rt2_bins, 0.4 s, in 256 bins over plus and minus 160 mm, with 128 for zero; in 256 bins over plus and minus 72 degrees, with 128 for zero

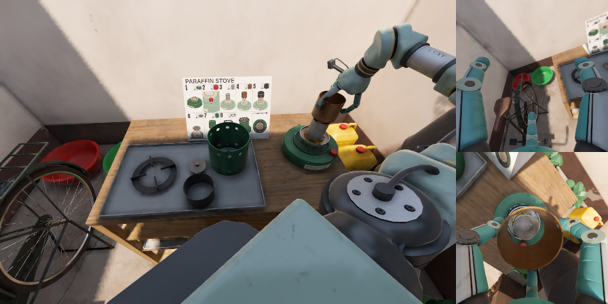R 303 -724 1128, 32 -11 -94, -33 -94 0, 90, tips 0 -56 147, 46 27 147, -43 25 146. L 474 309 1393, 86 -38 -35, -39 -92 5, 142, tips 0 82 147, 71 -41 147, -71 -41 147. Base. Head -38 49. Camera 85 -50 1515, 52 -41 -75, -62 -78 0

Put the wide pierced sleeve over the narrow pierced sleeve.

0 128 128 89 129 129 128 120 128 128 128 128 128 128 128 128 128 128 128 128 128 128 128 0 128 128 128 128 128 128 128 128 128 128 128 128 128 128
